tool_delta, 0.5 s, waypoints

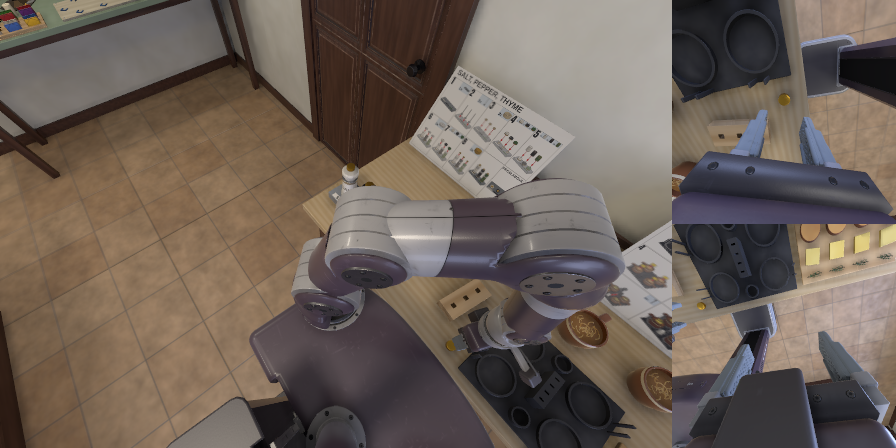R 435 519 -168, 1 100 -1, 57 -1 -82, 94. L 306 704 100, 0 100 0, -97 0 -26, 46. Base. Head 55 60. Camera 1692, 0 87 50, 100 0 0

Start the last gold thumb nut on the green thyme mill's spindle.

R500500500500500500500 L498501606500501476500 B500500500 E499500
